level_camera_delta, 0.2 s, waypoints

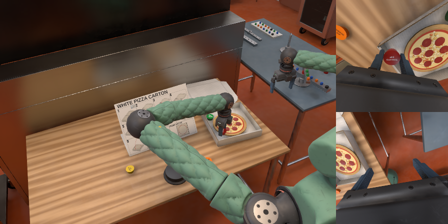R 589 1004 1319, 0 100 0, 97 0 26, 110. L 230 1117 1110, -1 100 -1, 49 1 87, 42. Base. Camera 2023, -4 65 76, 100 6 0

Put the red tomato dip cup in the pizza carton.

R500500500500500500499 L559499524500500500498
